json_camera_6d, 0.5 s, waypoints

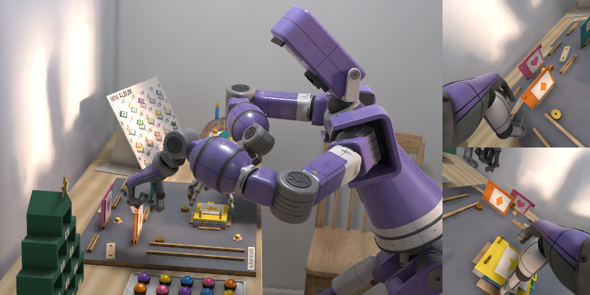R -27 156 1914, -13 95 27, -99 -13 -3, 96, tips 14 -10 124, 23 101 126, 6 101 126, -10 43 57. L -190 158 1686, -5 96 28, 93 15 -35, 16, tips 17 -26 107, 17 -69 108, 7 -44 74, -10 -40 66. Base. Camera 763, 6 -96 -28
{"right": {"position": [-0.027, 0.156, 1.914], "rotation": [-0.011, 0.270, -0.963, -0.991, -0.132, -0.026], "gripper": 0.096, "thumb": [0.014, -0.010, 0.124], "index": [0.023, 0.101, 0.126], "middle": [0.006, 0.101, 0.126], "ring": [-0.010, 0.043, 0.057]}, "left": {"position": [-0.190, 0.158, 1.686], "rotation": [0.376, -0.245, 0.894, 0.926, 0.149, -0.348], "gripper": 0.016, "thumb": [0.017, -0.026, 0.107], "index": [0.017, -0.069, 0.108], "middle": [0.007, -0.044, 0.074], "ring": [-0.010, -0.040, 0.066]}, "base": [0.000, 0.000, 0.000]}

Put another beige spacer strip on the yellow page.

{"right": {"position": [-0.037, 0.051, 1.997], "rotation": [0.241, 0.284, -0.928, -0.967, -0.010, -0.254], "gripper": 0.096, "thumb": [0.015, -0.012, 0.123], "index": [0.023, 0.105, 0.124], "middle": [0.006, 0.106, 0.126], "ring": [-0.010, 0.041, 0.066]}, "left": {"position": [-0.263, 0.224, 1.669], "rotation": [-0.212, -0.289, 0.934, 0.976, -0.008, 0.219], "gripper": 0.016, "thumb": [0.017, -0.025, 0.107], "index": [0.017, -0.069, 0.108], "middle": [0.007, -0.044, 0.074], "ring": [-0.010, -0.040, 0.065]}, "base": [0.000, 0.000, 0.000]}
